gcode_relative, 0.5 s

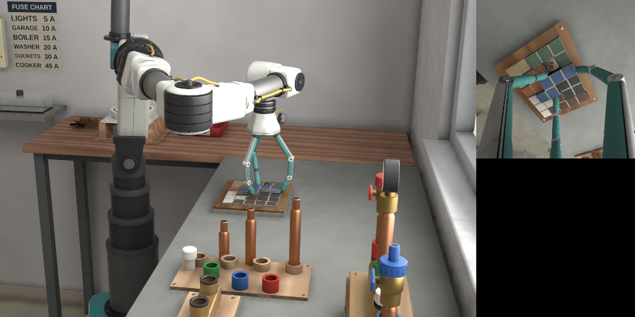R 344 -308 40, -1 0 -100, 18 -98 0, 71, tips 0 -26 200, 46 27 200, -39 24 200. Base. Camera -22 -1926 645, 17 94 -30, 98 -18 0

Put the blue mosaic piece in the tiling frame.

G91 G1 X0.4 Y0.3 Z-2.3 A0.0 B0.0 C0.0 S56.2
